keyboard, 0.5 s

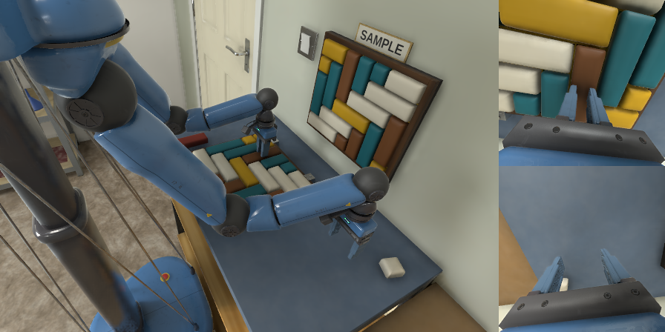R 282 652 437, 0 100 0, -45 0 89, 69. L 79 685 863, 0 100 0, -47 0 88, 22. Base. Camera 741, 3 66 75, 100 -4 0

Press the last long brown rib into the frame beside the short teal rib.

L> a17 r22 w32 z40
